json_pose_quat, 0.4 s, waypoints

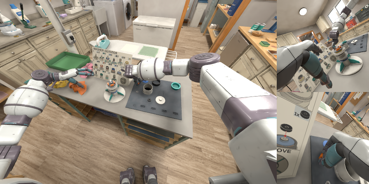R 779 -81 29, 0 0 -100, 64 -77 0, 10, tips 22 36 153, 23 78 155, 9 54 86. L 717 345 175, 22 -55 -80, -31 74 -60, 119, tips 21 14 152, 30 -130 154, 6 -130 154. Base. Head -6 52. Camera 148 -8 701, 61 -7 -79, -11 -99 0
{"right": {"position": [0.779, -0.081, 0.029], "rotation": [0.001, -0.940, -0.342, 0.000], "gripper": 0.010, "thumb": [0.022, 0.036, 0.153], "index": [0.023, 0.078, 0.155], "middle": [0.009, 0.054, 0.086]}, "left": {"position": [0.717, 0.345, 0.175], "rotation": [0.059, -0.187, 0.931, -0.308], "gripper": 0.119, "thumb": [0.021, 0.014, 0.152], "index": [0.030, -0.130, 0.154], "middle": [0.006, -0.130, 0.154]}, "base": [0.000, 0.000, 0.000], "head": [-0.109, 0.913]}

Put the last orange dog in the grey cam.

{"right": {"position": [0.778, -0.079, 0.041], "rotation": [0.001, -0.935, -0.355, 0.000], "gripper": 0.000, "thumb": [0.022, 0.039, 0.152], "index": [0.023, 0.075, 0.154], "middle": [0.009, 0.055, 0.083]}}
